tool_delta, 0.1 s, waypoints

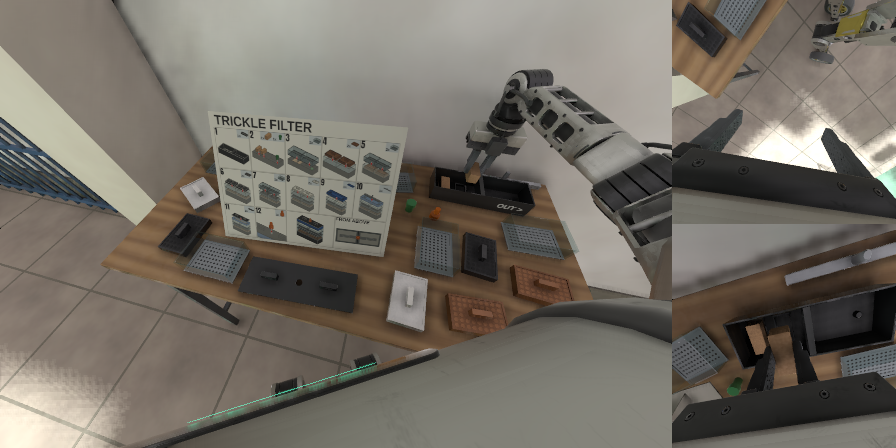R 382 413 486, -1 100 0, 96 1 -27, 25. L -433 228 40, 0 100 0, 26 0 -97, 110. Base. Head -15 54. Camera 511, 0 81 59, 100 0 0

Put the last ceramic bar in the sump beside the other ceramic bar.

R500500540500500500475 L500501500500501500500
